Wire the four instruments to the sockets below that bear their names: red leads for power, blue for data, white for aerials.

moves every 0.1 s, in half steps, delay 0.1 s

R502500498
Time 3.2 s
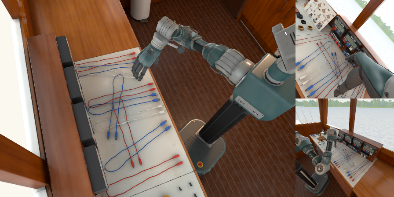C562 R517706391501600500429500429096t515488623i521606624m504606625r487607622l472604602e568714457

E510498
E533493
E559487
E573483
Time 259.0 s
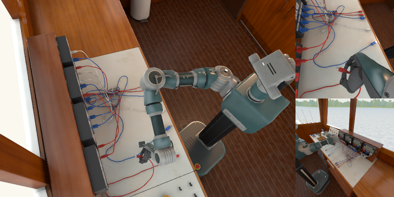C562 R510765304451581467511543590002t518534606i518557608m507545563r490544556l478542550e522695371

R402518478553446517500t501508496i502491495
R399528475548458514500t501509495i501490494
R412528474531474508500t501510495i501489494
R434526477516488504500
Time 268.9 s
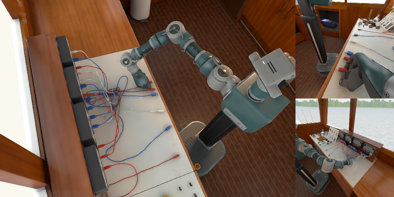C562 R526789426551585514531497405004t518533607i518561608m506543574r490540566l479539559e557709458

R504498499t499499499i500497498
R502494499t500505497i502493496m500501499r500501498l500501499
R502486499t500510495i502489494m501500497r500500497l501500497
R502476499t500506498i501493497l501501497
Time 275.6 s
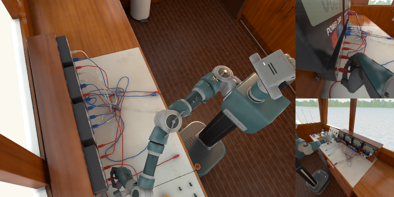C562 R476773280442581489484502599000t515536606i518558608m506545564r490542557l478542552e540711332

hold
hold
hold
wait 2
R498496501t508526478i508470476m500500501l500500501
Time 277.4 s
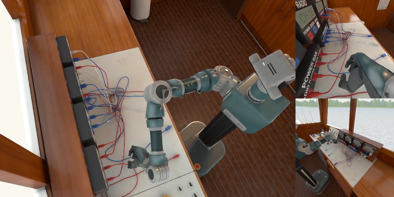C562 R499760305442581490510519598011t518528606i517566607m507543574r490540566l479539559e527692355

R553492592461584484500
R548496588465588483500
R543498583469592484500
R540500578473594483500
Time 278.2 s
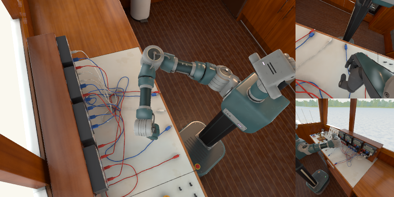C562 R518760340465592517594535506011t518528606i517566607m507543574r490540566l479539559e521694401

R527510573492594475500
R527512573495594472500
R525514574498594468500
R524518576498592467500
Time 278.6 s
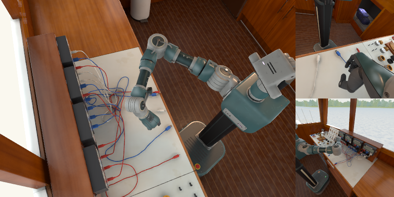C562 R524762355497597525581517444011t518528606i517566607m507543574r490540566l479539559e528701425

R524522576499590463500
R526530579499586461500
R526536579502580459500
R522540567500562467500
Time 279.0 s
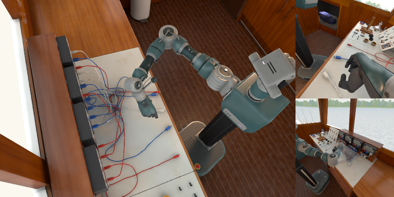C562 R531768370537592513533500406011t518528606i517565607m507543574r490540566l479539559e545708448

R517544554500544475500e558512541
R512540534501522486500e532510522
R508530516501508496500
R505518505500500500500
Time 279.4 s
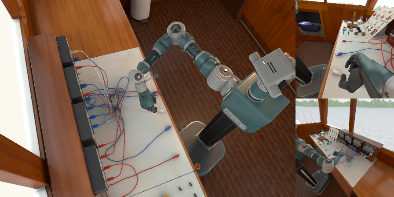C562 R534776380553585500506497400011t518528606i517565607m507543574r490540566l479539559e557710458

R504510501
hold
hold
hold
R530510489500504500500
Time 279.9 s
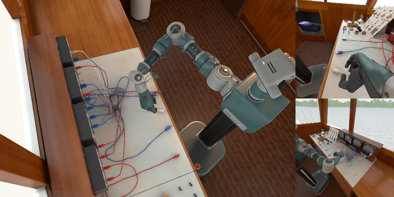C562 R535778380553585500506497400011t518528606i517565607m507543574r490540566l479539559e557711458

R552522482500506502500
R549534487500506502500
R526538494
R509536498500502500500
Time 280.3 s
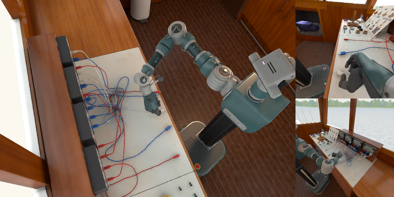C562 R541782377553585499503496400011t518528606i517565607m507543574r490540566l479539559e559710459

R502530499
R502522500
R502516499
R502508499
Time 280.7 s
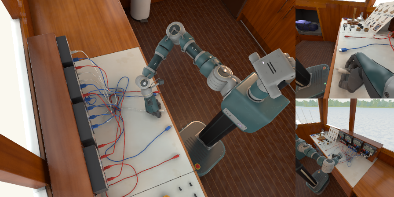C562 R542788377553585498502497400011t518528606i517565607m507543574r490540566l479539559e557710458

hold
hold
Rt499500501
Rt499503501i500495501
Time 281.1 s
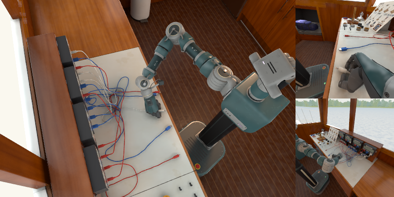C562 R542789377553585498502497400011t518528606i517565607m507543574r490540566l479539559e556710457

R502502499
R503502497t499504500
Ri501494499
Rt499503500i501494499
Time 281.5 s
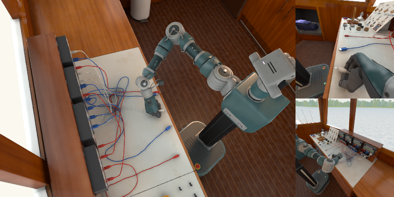C562 R542789377553585498502497400007t518530606i518561608m507543574r490540566l479539559e556710457

R502502499
R502500499t499501500i500498499
R502498499t500506498i501494497m500500498r500501498l500501499
R502494499t500510495i502490494m500500497r500500497l500500497
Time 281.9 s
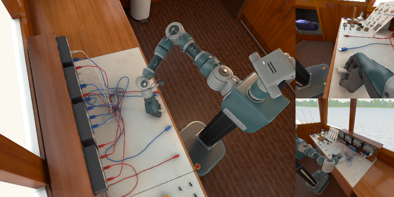C562 R542789377553585498502497400004t518532606i518557608m507543574r490540566l479539559e556710457

R502484500m500500497l501500497
R500472498t500506498i501493497m500500497r500500497l501500497
R499458496t500504499i501495498m500500497r500500497l501501498
R490438489500492506500m500500497r500500497l500500498
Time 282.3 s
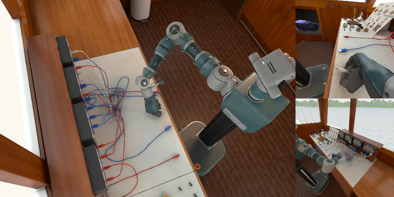C562 R542787377553585498502497400002t518534606i518557608m507543571r490540563l479539556e557710458

R475412484498478518500t500504498m500500497r500500497l500500498
R466404479497458530500t500506497i501493496m500500497l500500498
R465416477496440540500i501492496m500500497r500501497l500501498
R466436479499426539500t501508496i502491495m500500497l500501498
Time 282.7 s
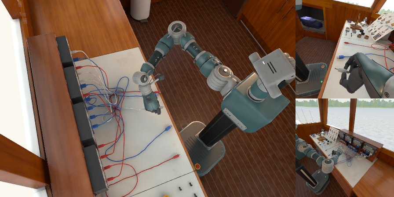C562 R537771374542591504518496402002t518534606i518557608m507544567r491540559l479540554e557710458

R468450480507420529500t501509495i502490494
R467458482520416519500t501510495i502489494m500501498r499501499l500501499
R467464482536412513500r499501499l500501499e406466390
R467468484540406520500e416460388
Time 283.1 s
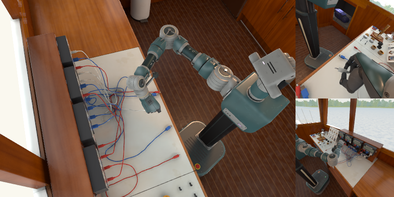C562 R529760371513596524567509426001t518534606i518557608m507544564r490541557l479541552e542707445

R468470486531402532500m500501499r500501499e444462412
R470472488517400541500
R467474492504400542500
R463474493495402536500t500507496i501492495r500501499
